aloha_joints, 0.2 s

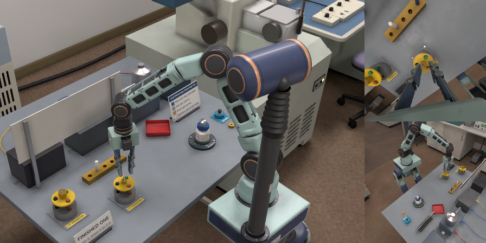R joints -10 27 29 104 -16 52 -113, 430 259 139, 0 0 -100, -36 -93 -1, 27. Torso joints 374. Base. Camera -646 999 1317, 58 -55 -59, -67 -74 3
[-0.176, 0.474, 0.500, 1.821, -0.279, 0.911, -1.977, 0.19, 0.374, 0.000, 0.000, 0.000]

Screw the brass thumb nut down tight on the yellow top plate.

[-0.085, 0.394, 0.516, 1.848, -0.232, 0.956, -2.064, 0.19, 0.374, 0.000, 0.000, 0.000]
